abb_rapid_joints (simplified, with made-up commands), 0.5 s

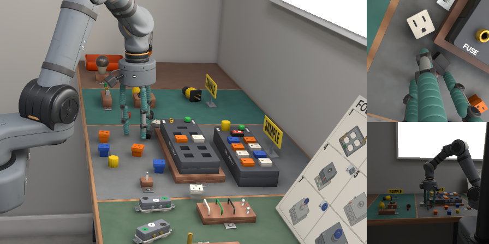R joints -20 -29 20 109 -20 57 -36, 444 304 841, 7 -1 -100, 96 -28 7, 53. Torso joints 621. Base. Camera 229 -1182 1425, 21 91 -34, 98 -20 7
MoveAbsJ [-20.1,-29.4,19.9,109.2,-19.8,57.2,-36.4], v10, fine, tool0;
g_MoveTo 53.1;
Set_torso [620.6];
Set_base [0.0,0.0,0.0];

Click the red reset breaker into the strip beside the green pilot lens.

MoveAbsJ [-20.1,-29.4,20.0,109.4,-19.7,56.8,-36.3], v10, fine, tool0;
g_MoveTo 37.1;
Set_base [0.0,-0.2,0.0];
